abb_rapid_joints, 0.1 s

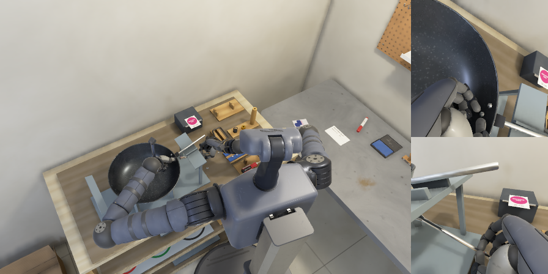R joints 60 32 -95 101 13 -31 104, 511 52 83, -2 61 -79, 97 20 13, 0, tips 18 41 106, 19 55 107, 7 45 63, -11 43 56, -22 42 51. L joints 21 71 -35 127 58 -54 122, 469 213 183, 21 -83 -52, -59 -53 61, 3, tips 18 -33 107, 18 -61 108, 6 -43 74, -10 -40 66, -21 -39 59. Torso joints 729. Base. Camera -417 386 1478, 58 -22 -78, -33 -94 2
T_ROB_R: MoveAbsJ [59.7,31.8,-94.7,101.2,12.8,-31.3,104.5], vmax, fine, tool0;
T_ROB_R: g_MoveTo 0.0;
T_ROB_R: Set_thumb [17.9,40.7,105.7];
T_ROB_R: Set_index [18.7,55.5,107.4];
T_ROB_R: Set_middle [6.9,44.9,62.9];
T_ROB_R: Set_ring [-10.5,43.1,56.3];
T_ROB_R: Set_little [-22.1,42.0,51.2];
T_ROB_L: MoveAbsJ [20.5,70.7,-34.8,127.4,57.7,-53.7,122.3], vmax, fine, tool0;
T_ROB_L: g_MoveTo 3.5;
T_ROB_L: Set_thumb [17.6,-33.4,106.5];
T_ROB_L: Set_index [18.0,-60.5,107.8];
T_ROB_L: Set_middle [5.9,-43.3,74.3];
T_ROB_L: Set_ring [-10.0,-40.1,66.3];
T_ROB_L: Set_little [-21.5,-39.3,59.5];
Set_torso [728.7];
Set_base [0.0,0.0,0.0];

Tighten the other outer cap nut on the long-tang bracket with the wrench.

T_ROB_R: MoveAbsJ [42.2,33.1,-83.4,107.1,-13.2,-41.1,112.0], vmax, fine, tool0;
T_ROB_R: Set_thumb [21.9,64.5,87.7];
T_ROB_R: Set_index [28.0,24.9,75.3];
T_ROB_R: Set_ring [-9.9,42.5,55.8];
T_ROB_R: Set_little [-21.7,42.1,51.2];
T_ROB_L: MoveAbsJ [19.4,73.6,-35.0,128.0,61.0,-50.0,115.4], vmax, fine, tool0;
T_ROB_L: g_MoveTo 3.7;
T_ROB_L: Set_thumb [17.6,-33.2,106.7];
T_ROB_L: Set_index [18.1,-60.5,107.9];
T_ROB_L: Set_middle [5.8,-43.3,74.5];
T_ROB_L: Set_ring [-10.0,-40.1,66.4];
T_ROB_L: Set_little [-21.2,-39.3,59.6];
